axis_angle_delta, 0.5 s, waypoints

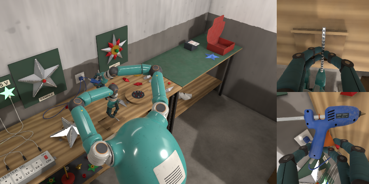R 711 -161 172, 69 27 -68, -73 29 -62, 40, tips 0 -38 146, 12 34 147, -12 3 147. L 439 -113 52, 0 6 -100, 0 -100 -6, 3, tips 0 10 145, 12 -10 147, -12 -10 147. Base. Camera -544 591 1223, 56 -55 -62, -69 -73 2

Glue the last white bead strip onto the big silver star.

right position: -0.2 0.4 0.1; rotation: 0.04 -1.00 0.03 0.3; gripper: 2.5; thumb: 0.0 1.7 -0.3; index: 0.0 -0.8 -0.2; middle: 0.0 -2.0 -1.1
left position: 0.7 8.1 8.7; rotation: 0.12 0.17 -0.98 12.1; gripper: 0.0; thumb: 0.0 -1.4 -0.7; index: 0.0 1.2 -0.5; middle: 0.0 1.0 -0.4
base: 0.0 0.0 0.0
